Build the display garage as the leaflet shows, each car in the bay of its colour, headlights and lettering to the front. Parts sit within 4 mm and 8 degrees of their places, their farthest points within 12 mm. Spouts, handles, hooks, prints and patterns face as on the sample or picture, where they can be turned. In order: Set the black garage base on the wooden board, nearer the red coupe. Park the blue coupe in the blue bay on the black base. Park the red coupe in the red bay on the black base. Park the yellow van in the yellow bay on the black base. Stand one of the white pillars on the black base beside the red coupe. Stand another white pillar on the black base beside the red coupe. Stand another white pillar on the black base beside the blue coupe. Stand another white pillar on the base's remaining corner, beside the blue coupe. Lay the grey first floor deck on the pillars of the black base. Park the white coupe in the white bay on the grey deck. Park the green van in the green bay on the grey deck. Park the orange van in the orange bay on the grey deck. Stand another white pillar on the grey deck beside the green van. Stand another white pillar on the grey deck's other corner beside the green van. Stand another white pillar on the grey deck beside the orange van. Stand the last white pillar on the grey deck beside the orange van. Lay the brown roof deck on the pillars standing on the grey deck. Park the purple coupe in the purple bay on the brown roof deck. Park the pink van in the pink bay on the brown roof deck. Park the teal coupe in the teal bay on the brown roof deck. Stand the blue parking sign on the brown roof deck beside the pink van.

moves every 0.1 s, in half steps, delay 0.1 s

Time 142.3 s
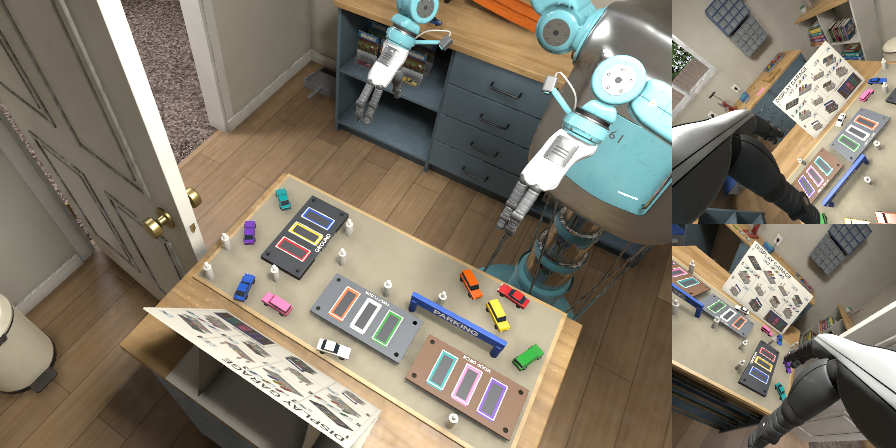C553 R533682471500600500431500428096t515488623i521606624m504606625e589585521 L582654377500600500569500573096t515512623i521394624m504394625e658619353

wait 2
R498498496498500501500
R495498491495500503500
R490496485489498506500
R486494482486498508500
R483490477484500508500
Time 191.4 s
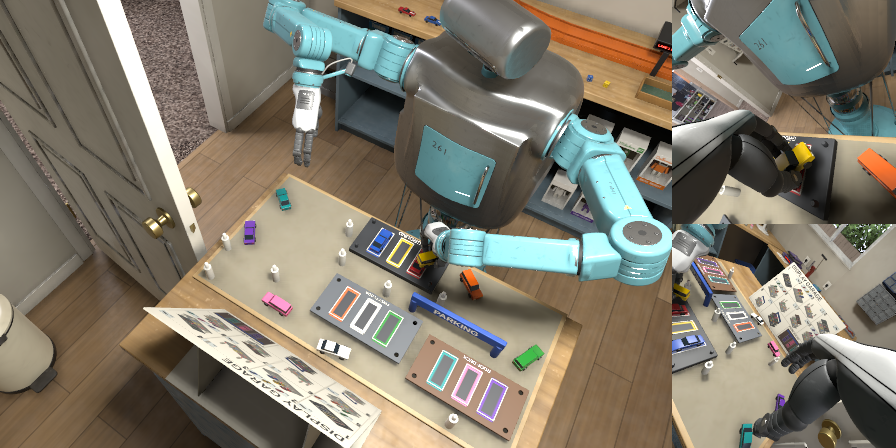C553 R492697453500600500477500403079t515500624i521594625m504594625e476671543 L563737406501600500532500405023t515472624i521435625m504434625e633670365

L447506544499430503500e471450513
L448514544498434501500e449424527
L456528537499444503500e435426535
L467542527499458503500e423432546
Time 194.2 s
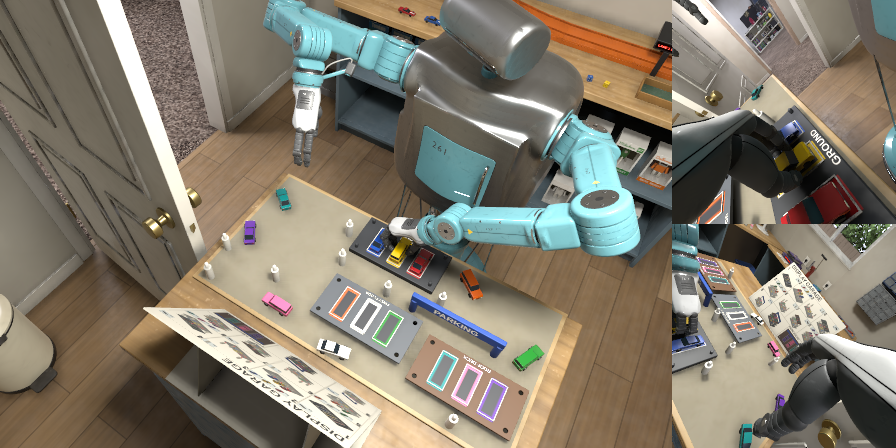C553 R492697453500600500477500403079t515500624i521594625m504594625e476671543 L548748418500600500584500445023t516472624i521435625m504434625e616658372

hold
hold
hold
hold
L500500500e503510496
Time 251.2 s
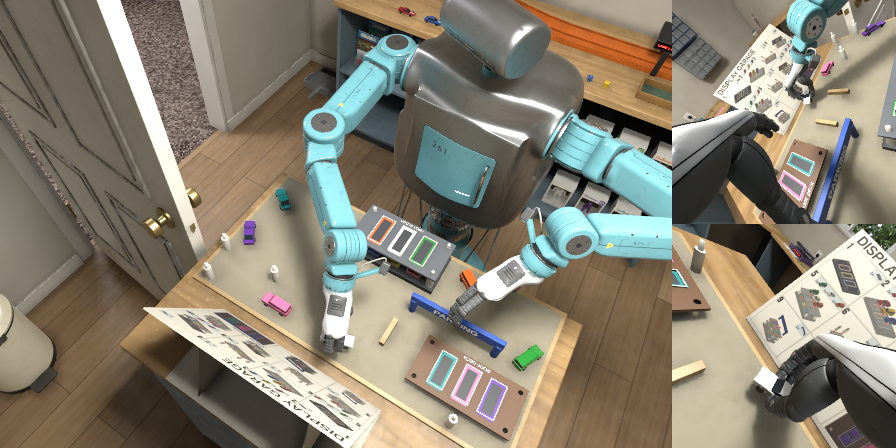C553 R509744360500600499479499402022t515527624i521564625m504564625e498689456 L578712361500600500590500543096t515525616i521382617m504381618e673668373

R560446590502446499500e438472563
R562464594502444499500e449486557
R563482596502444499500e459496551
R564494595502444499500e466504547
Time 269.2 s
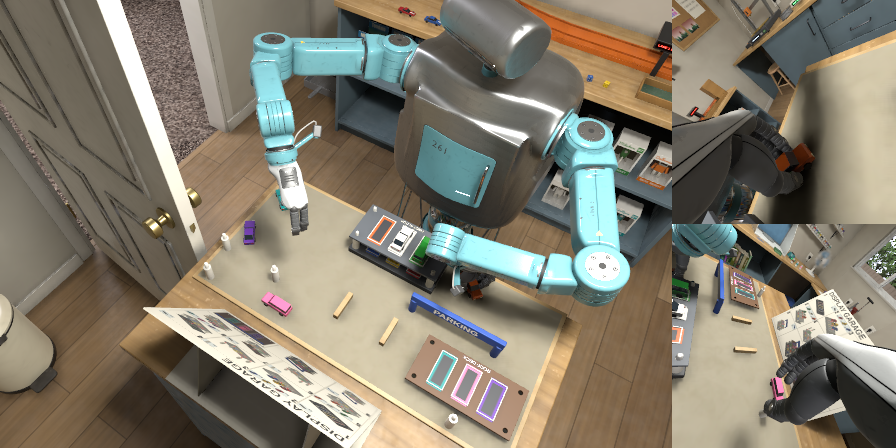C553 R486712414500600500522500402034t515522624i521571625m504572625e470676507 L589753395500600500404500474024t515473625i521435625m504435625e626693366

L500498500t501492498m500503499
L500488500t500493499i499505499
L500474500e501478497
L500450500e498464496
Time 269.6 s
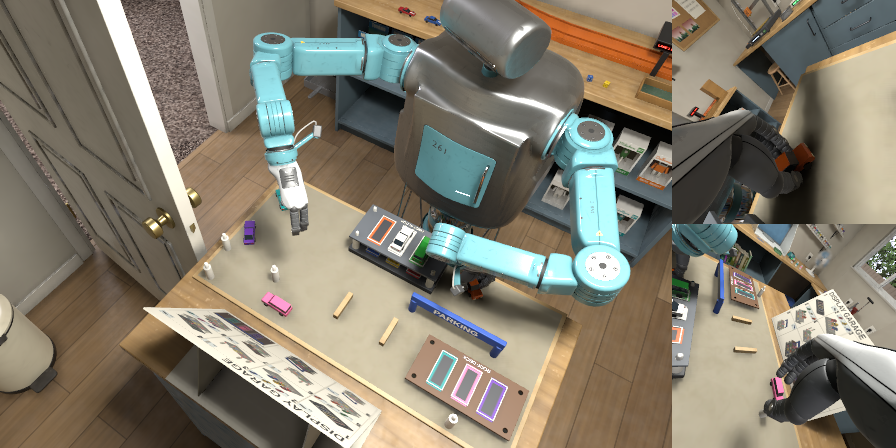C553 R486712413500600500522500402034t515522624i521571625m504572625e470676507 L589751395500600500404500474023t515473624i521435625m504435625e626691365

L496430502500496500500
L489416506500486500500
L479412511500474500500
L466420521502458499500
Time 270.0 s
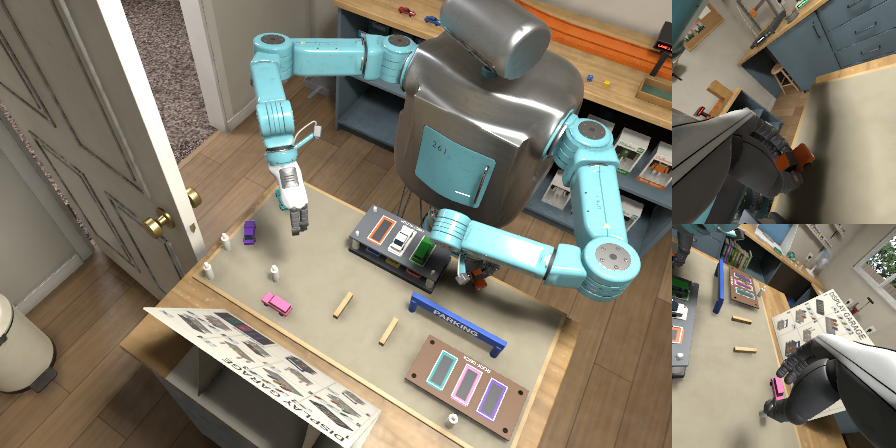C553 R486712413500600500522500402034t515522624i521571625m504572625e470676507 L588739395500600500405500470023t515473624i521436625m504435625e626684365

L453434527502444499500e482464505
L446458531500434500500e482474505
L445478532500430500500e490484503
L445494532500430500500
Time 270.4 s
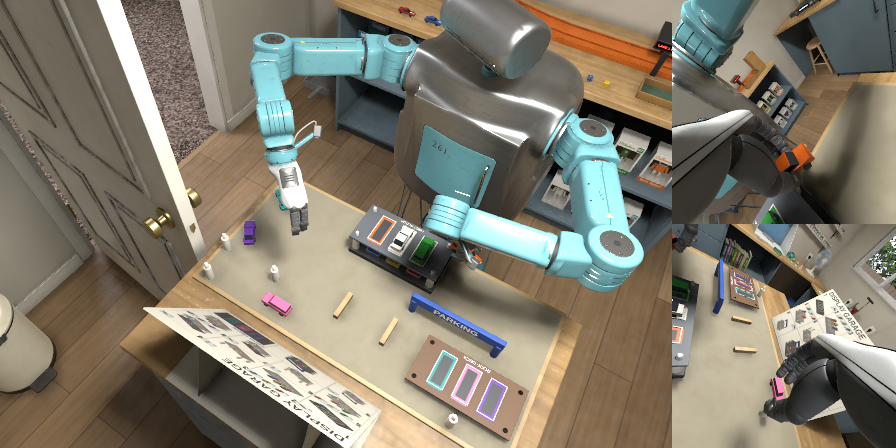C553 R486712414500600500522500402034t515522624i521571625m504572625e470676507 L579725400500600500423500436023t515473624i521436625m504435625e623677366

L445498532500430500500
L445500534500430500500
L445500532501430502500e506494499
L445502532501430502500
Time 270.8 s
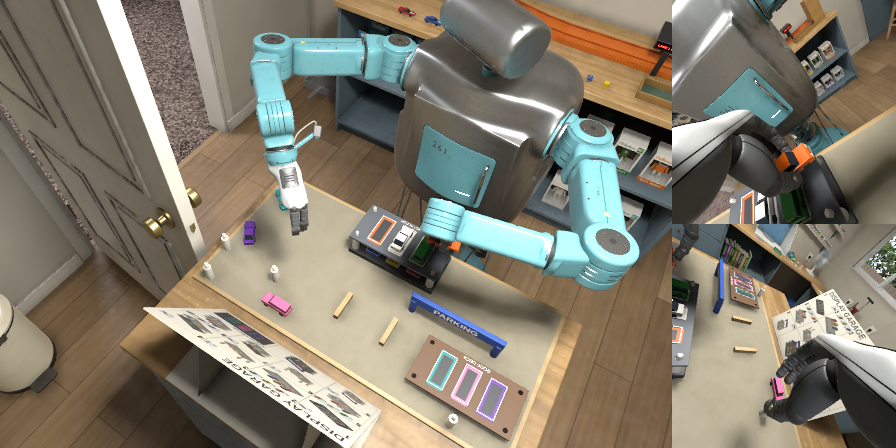C553 R486712414500600500522500402034t515522624i521571625m504572625e470676507 L567724407501600500464500407023t515473624i521436625m504435625e621677366

L445502532501428502500
L445502534500428500500
L445502534498430501500e501480502
L445502532499430503500e494470506
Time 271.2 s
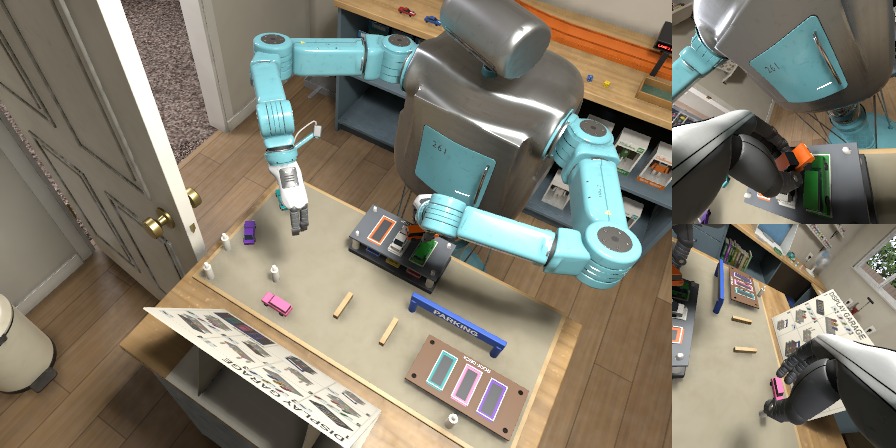C553 R486712413500600500522500402034t515522624i521571625m504572625e470676507 L554724415501600500521500402023t515473624i521436625m504435625e621674366

L445502532499430503500e489464508
L445506534499430503500e482452514
L449516532499434503500e472448520
Re500498500 L458532527501444502500e466456525
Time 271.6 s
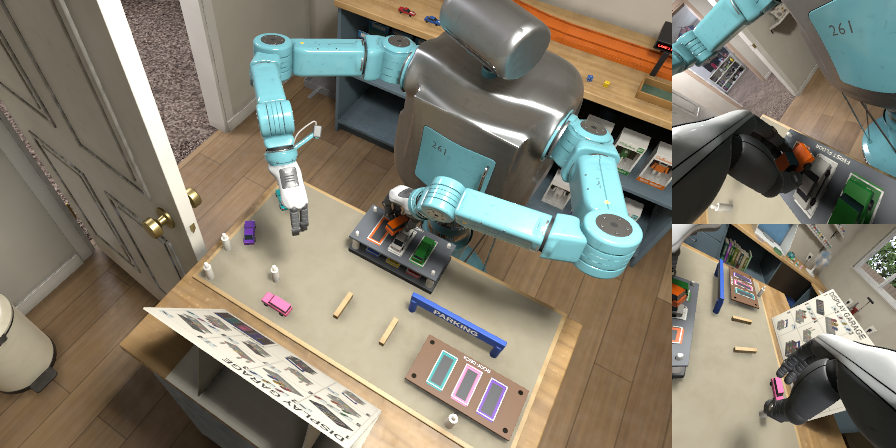C553 R486712413500600500522500402034t515522624i521571625m504572625e470676507 L544724421501600500562499421023t515473624i521436625m504435625e619667368

L467546520500458500500e462466523
L482538512498476501500
L495530507498488501500
L498516501
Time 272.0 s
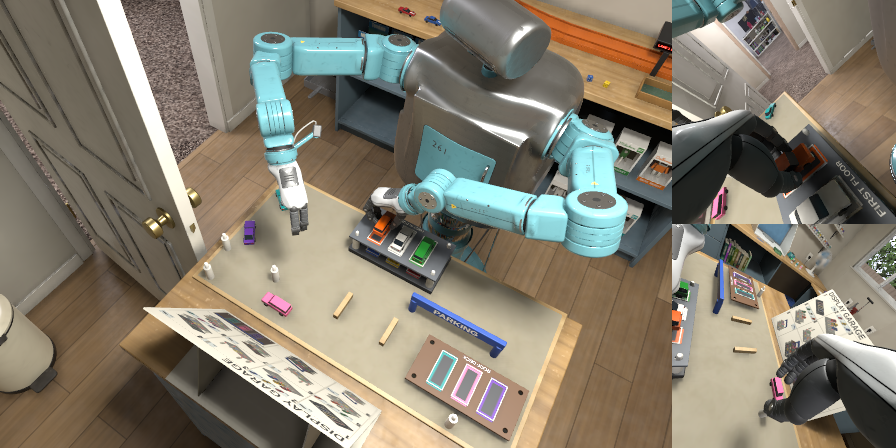C553 R486711414500600500522500402034t515522624i521571625m504572625e470676507 L536731426501600500583499444023t515473624i521436625m504435625e611660373

hold
hold
L500500500
L497504499501502502500
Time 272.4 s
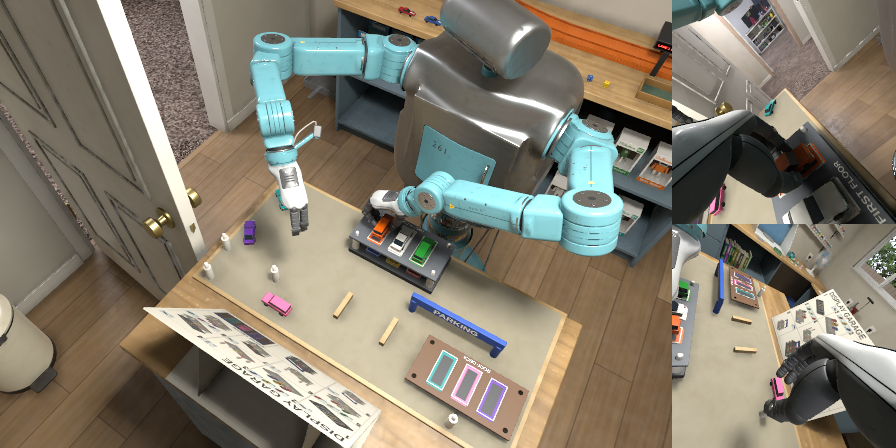C553 R486712414500600500522500402034t515522624i521571625m504572625e470676507 L536733426500600500584500446023t515473624i521436625m504435625e611660373

L496510500
L496510502500502500500
L498508501
L500506500
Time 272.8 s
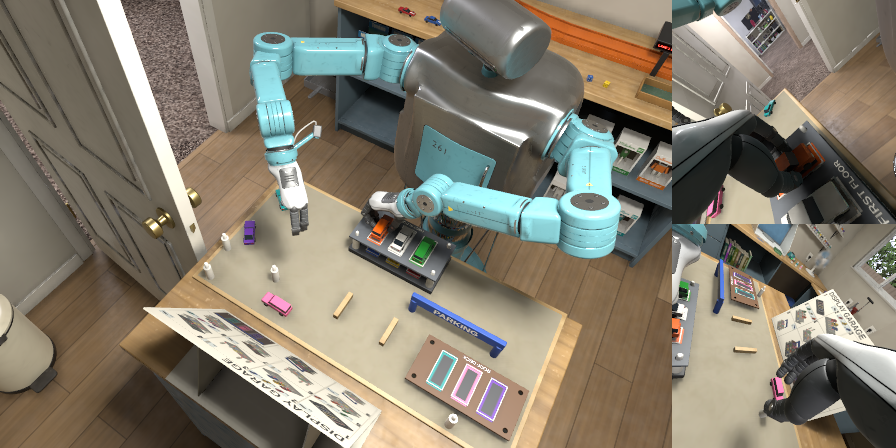C553 R486712413500600500522500402034t515522624i521571625m504572625e470676507 L536735426500600500583500445023t515473624i521436625m504435625e610661373

L502506499
L500506500
L500504500
hold
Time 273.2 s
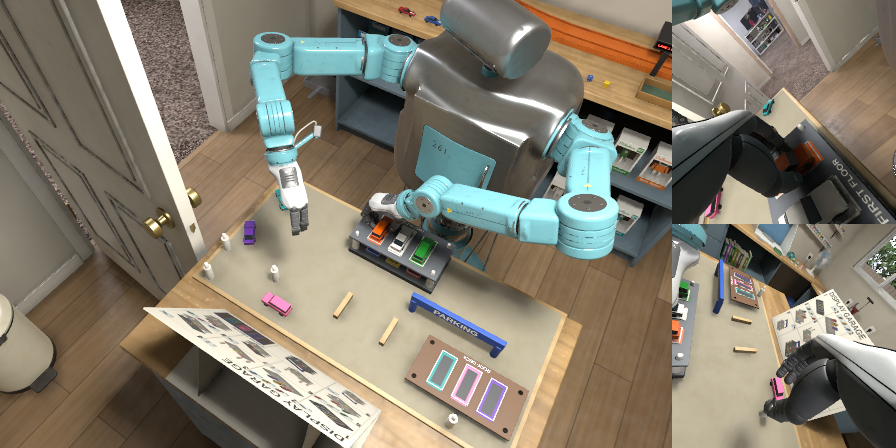C553 R486712414500600500522500402034t515522624i521571625m504572625e470676507 L536736426500600500583500445022t515473624i521436625m504436625e610662373

Li500505498m500501500
hold
hold
L500502500t500496499i500503500
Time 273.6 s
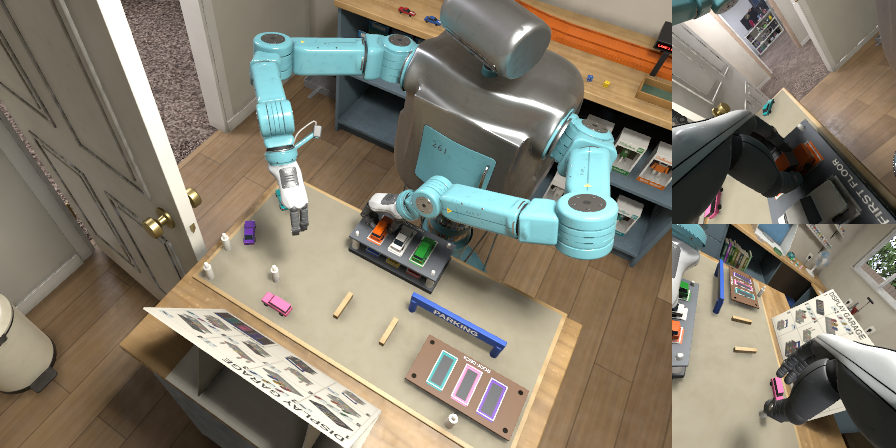C553 R486712414500600500522500402034t515522624i521571625m504572625e470676507 L535736426500600500583500445022t515473624i521436625m504436625e610662373

L500502500498500501500t500499500i500500501m500501500
Lt500501500i500499500m500499500
Lt500502500i500498500m500498500
Lt500502500i500497500m500497500
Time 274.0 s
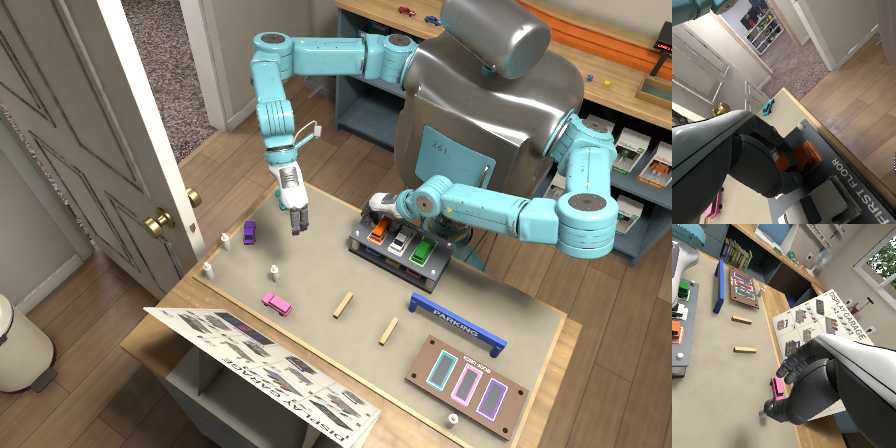C553 R486712414500600500522500402034t515522624i521571625m504572625e470676507 L536736426499600499583500445024t515474625i521435626m504436625e610662373

Lt500503500i500497500m500496500
Lt500503500i500494500m500493501
Lm500492501
Li500497500m500495501
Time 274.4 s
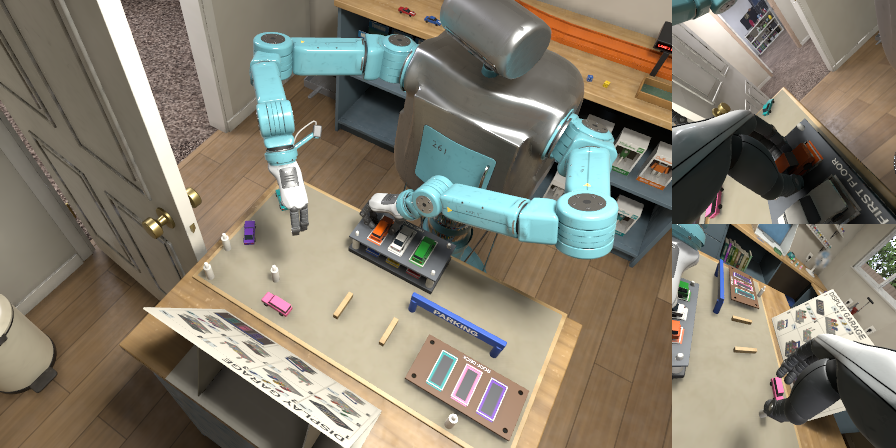C553 R486712414500600500522500402034t515522624i521571625m504572625e470676507 L536736426500600499583500445032t515477625i521430625m504430625e610662373

L500496500m500499501
L500488500m500501500
L500480500
L500472500t501500500
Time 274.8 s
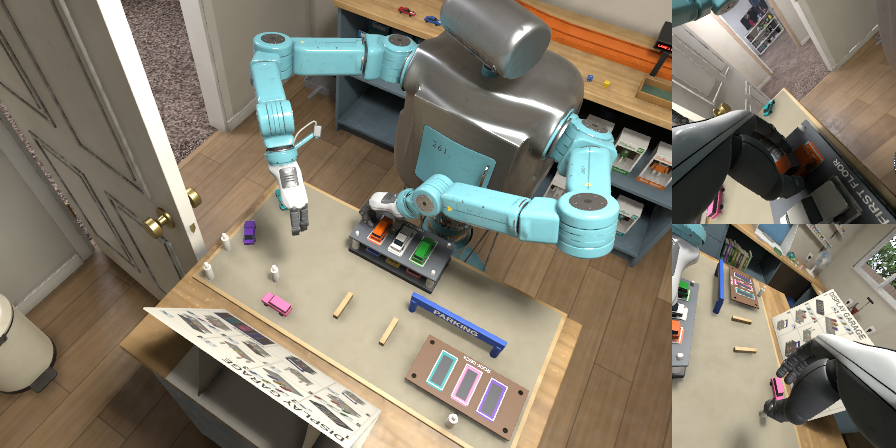C553 R486712414500600500522500402034t515522624i521571625m504572625e470676507 L535735426500600499583500445035t514478625i521428625m504428625e610662373

L500472500
L500482500502500499500
L500492500
hold
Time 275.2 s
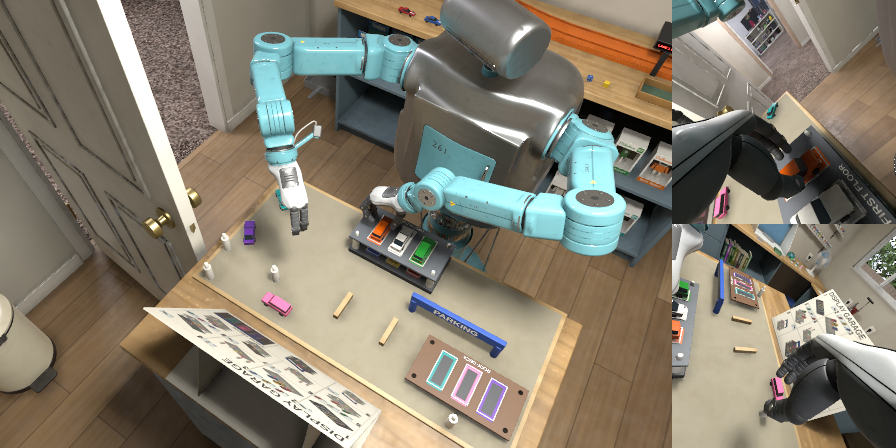C553 R486712414500600500522500402034t515522624i521571625m504572625e470676507 L536730426500600500583500445035t515478625i521428625m504428625e611660373

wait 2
Li500499500m500501500
Lt500507501i499491502m500509495
Lt499519502i497480502m501519481
Lt500526500i495472499m502526463
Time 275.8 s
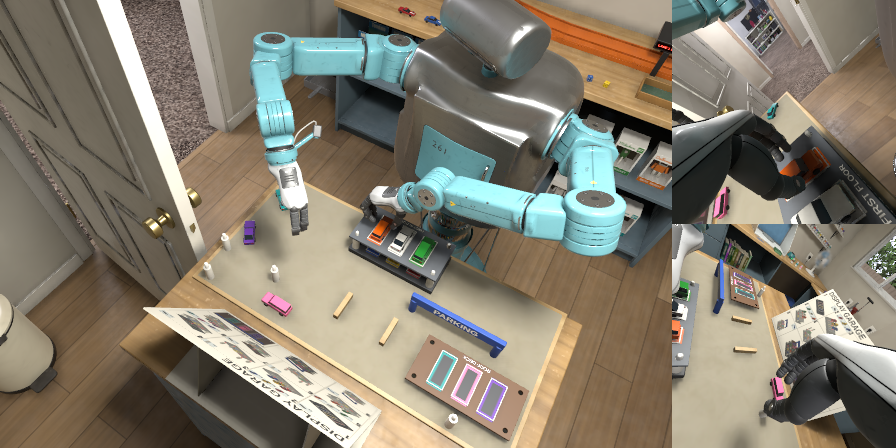C553 R486712414500600500522500402034t515522624i521571625m504572625e470676507 L536730426500600500583500445043t515486626i520418628m504439618e611660373

Lt500526497i495477497m502518457
Li497486496m501507471
Lm500502489
Lt500504499m500500496
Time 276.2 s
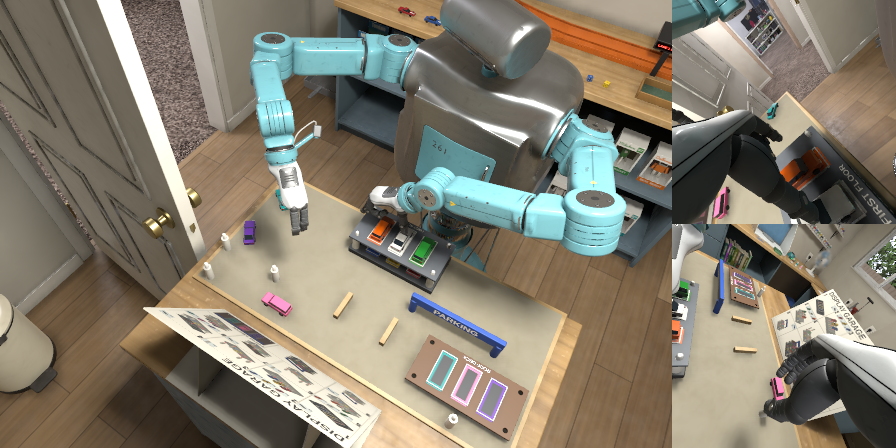C553 R486712414500600500522500402034t515522624i521571625m504572625e470676507 L536730426500600500583500445069t515511623i515398625m506456577e611660373

hold
hold
hold
L503490485500496500500t500495502i500506501
L509480466500492500500t500489502i500511501
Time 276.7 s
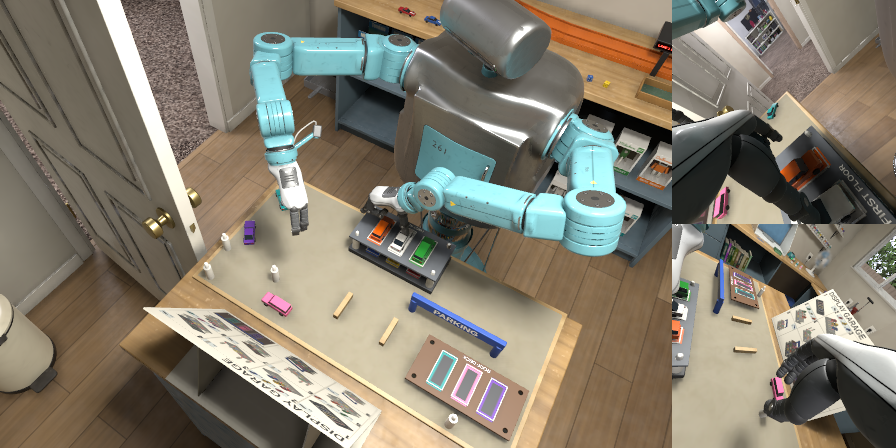C553 R486712414500600500522500402034t515522624i521571625m504572625e470676507 L536730426500600500583500445071t515512623i515398625m506456574e611660373

L517480434500486500500t500489501i500510500e552492486
L525486407500480500500t500489500e569498481
L528494387500474500500t500490500i500506499e577510479
L530498377500472500500t500489500i500510500e578518481
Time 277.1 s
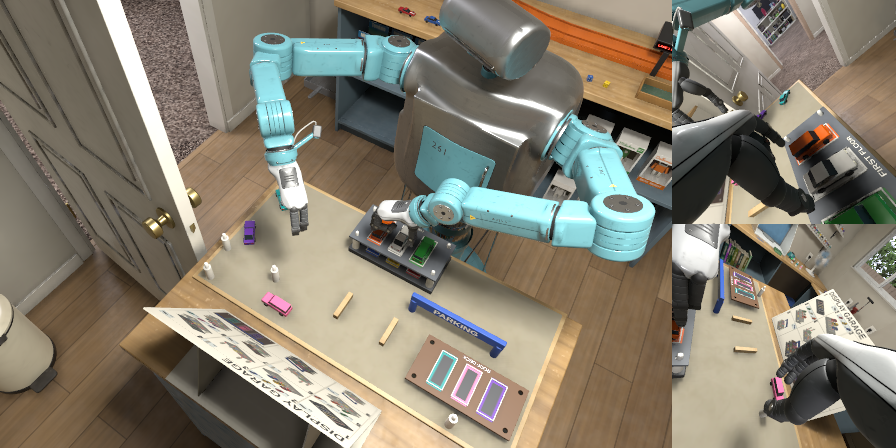C553 R486711413500600500522500402034t515522624i521571625m504572625e470676507 L540726407500600500591501458049t515497625i515411626m506456574e626660369

L532502374499472498500t500489500i500511500e572518486
L532500374499472498500t500490500i500511500e568516491
L531500377500472500500t500490500i500512500e561516495
L531500377500470500500t500491500i500513500e548516497
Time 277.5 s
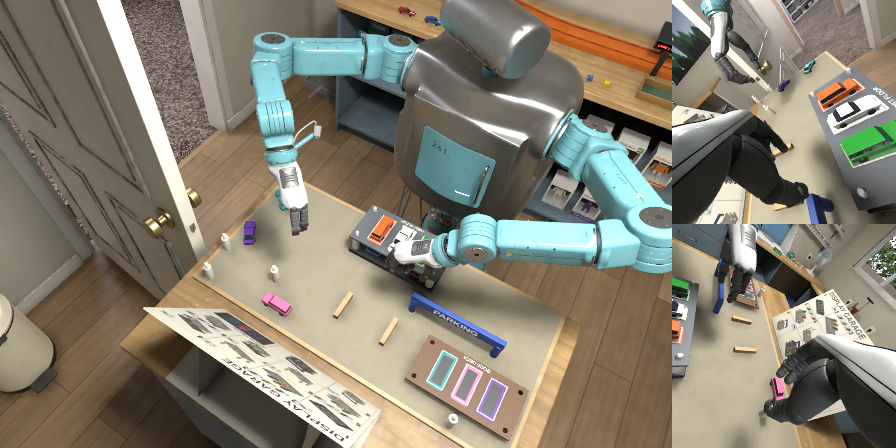C553 R486712413500600500522500402034t515522624i521571625m504572625e470676507 L546726384500600500597500475031t515486625i515424626m506456574e637663366

L532500374499470498500t500491500i500506500e539516497
L532500374499472498500t500490500i500506500e534514500
L530500375498472501500t500499499i500505499e522514499
L530500375498472501500t501495499i501509498m500500497e511512499
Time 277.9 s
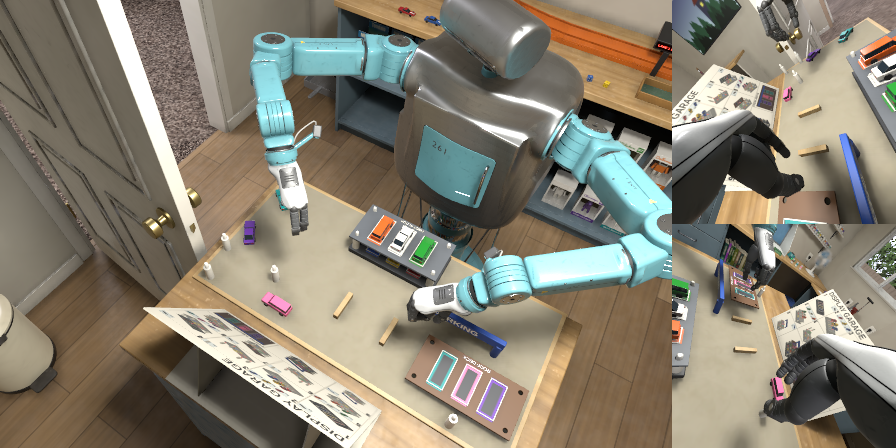C553 R486712414500600500522500402034t515522624i521571625m504572625e470676507 L553726358500600501600500495015t515475625i515434626m506456574e646667366

L530502375499472498500t500497500i500501500m500501500
L531508377499470498500t500496500i500502500m500501500
L528526383498472501500t500500501i499496501m500500502
L525540394498476501500t500499500i499498500m500499501
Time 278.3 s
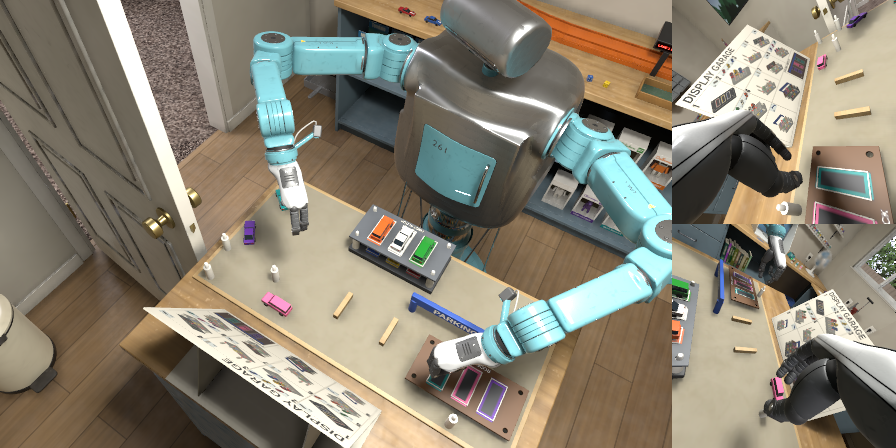C553 R486712414500600500522500402034t515522624i521571625m504572625e470675507 L559728331500600501599500516010t515472624i516438625m506457574e646670365

L519540422497482499500
L513528452497488499500
L504514478
hold
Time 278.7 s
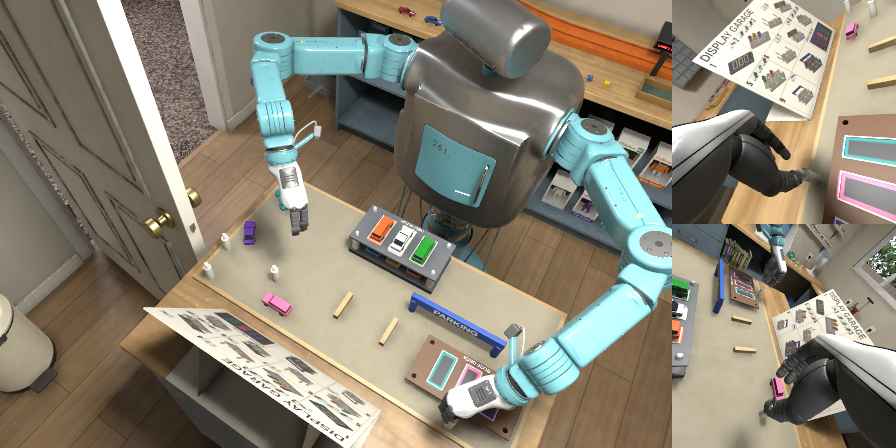C553 R486712414500600500522500402034t515522624i521571625m504572625e470675507 L563735317500600500596500528011t515472624i515436625m506456575e643676364

hold
hold
hold
L500520500
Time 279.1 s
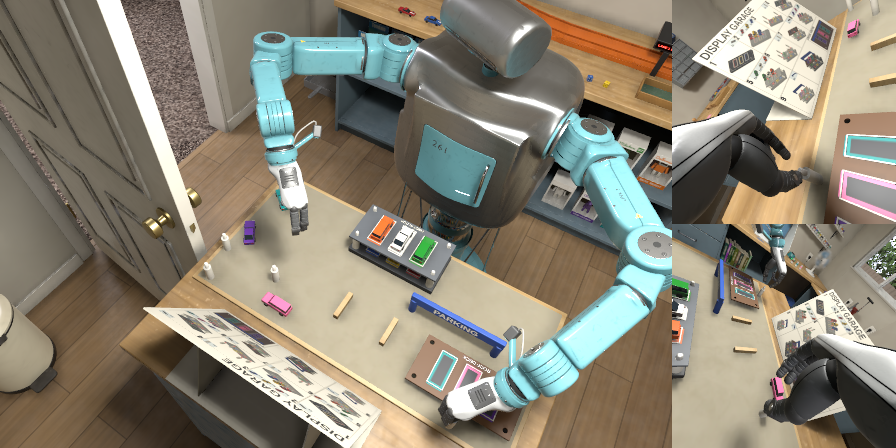C553 R486712414500600500522500402034t515522624i521571625m504572625e470675507 L563735316500600500596500528011t515472624i515436625m506456575e642676364

L502540499e494512497
L502542499
L499528498
L500514500
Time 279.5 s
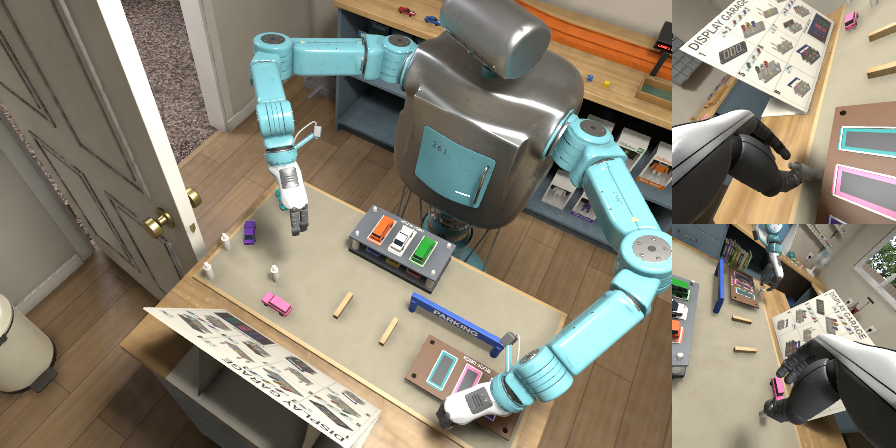C553 R486712413500600500522500402034t515522624i521571625m504572625e470676507 L563742316500600500596500528011t515472624i515436625m506456575e641679364

hold
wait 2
Lt500495500i501505500
hold
Lt500495500
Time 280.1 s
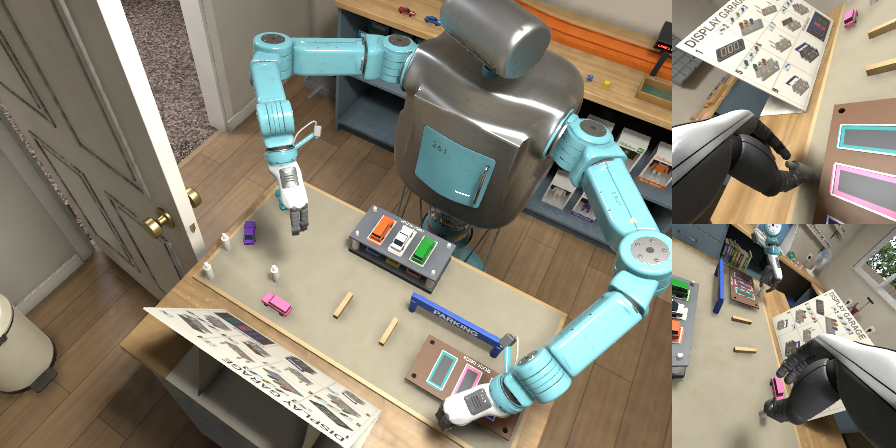C553 R486712414500600500522500402034t515522624i521571625m504572625e470676507 L563743316500600500596500528009t515471624i515436625m506456575e641679364

Lt499495500i500505500
hold
Lt500499499i500501499
Lt501496498i501504498m500500497
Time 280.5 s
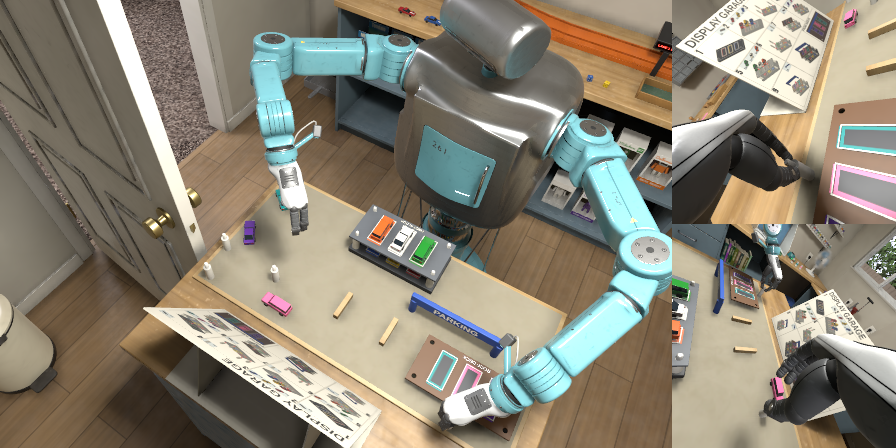C553 R486712414500600500522500402034t515522624i521571625m504572625e470676507 L563743316500600500596500528002t515465625i516442626m506456575e641679364

Lt501493498i501506498
L498500501m500500497
L499496503m500500497
L501492502m500500497
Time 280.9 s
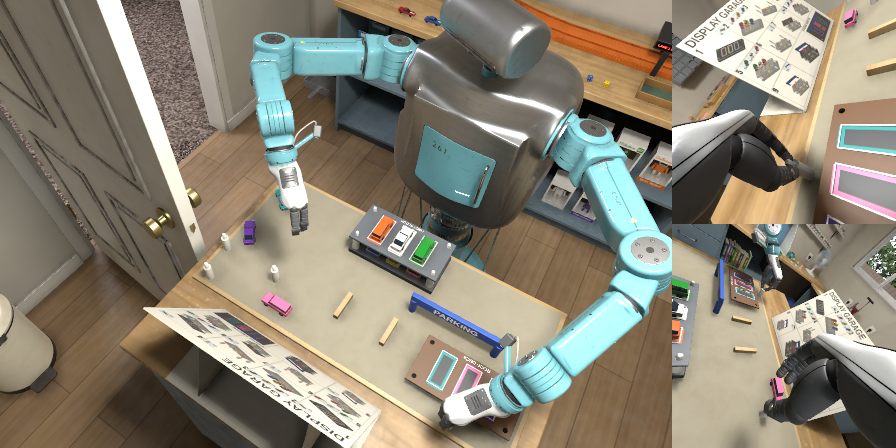C553 R486712414500600500522500402034t515522624i521571625m504572625e470676507 L563743316500600500596500528000t515464624i516443625m506456572e641679364

L502486499t500495499m500500497
L499486498m500500497
hold
L500496500
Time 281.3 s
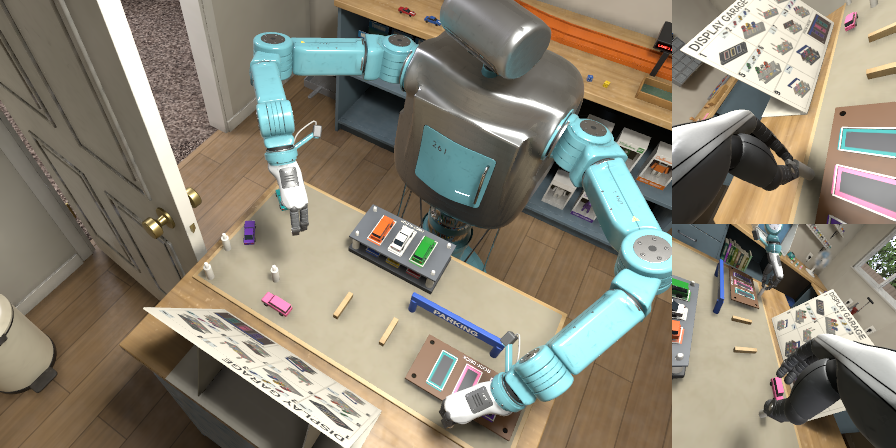C553 R486712414500600500522500402034t515522624i521571625m504572625e470676507 L563741316500600500596500528000t515464624i516443625m506456568e642678364

L500498500
hold
hold
L500490500
L501476502
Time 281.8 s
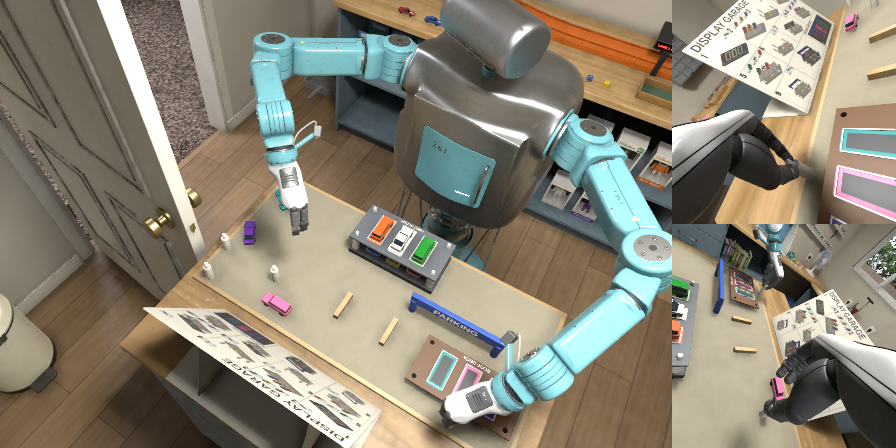C553 R486712414500600500522500402034t515522624i521571625m504572625e470676507 L563740316500600500596500528000t515463624i516443625m506456567e642678364

L500452504
L499432512500502500500
L498422535500508500500e523458508
L499424562500514500500e532456510
